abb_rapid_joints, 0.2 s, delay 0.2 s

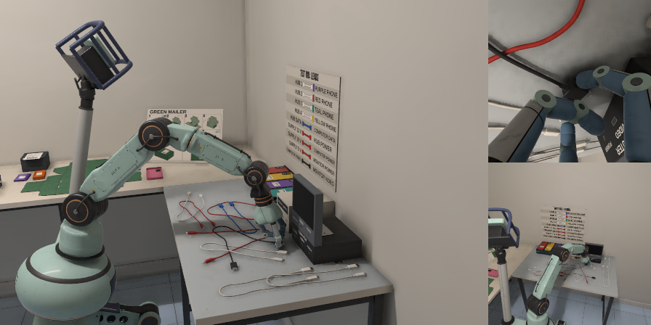R joints 24 29 76 5 49 2, 586 -252 3, 22 -11 -97, 86 -45 25, 29, tips 0 28 100, 17 7 136, -19 8 136. Torso joints 74. Base. Camera 178 -1529 710, 22 93 -30, 97 -24 -2
MoveAbsJ [23.6,29.0,76.1,5.5,48.6,2.1], vmax, fine, tool0;
g_MoveTo 28.9;
Set_thumb [0.0,28.2,99.8];
Set_index [17.3,7.1,136.2];
Set_middle [-18.9,7.7,136.3];
Set_torso [73.6];
Set_base [0.0,0.0,0.0];

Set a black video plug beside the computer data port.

MoveAbsJ [23.6,29.1,76.0,5.5,48.6,2.0], vmax, fine, tool0;
g_MoveTo 58.1;
Set_thumb [0.0,28.3,102.2];
Set_index [36.5,20.6,142.6];
Set_middle [-36.4,21.4,142.7];
Set_base [0.2,0.2,0.0];
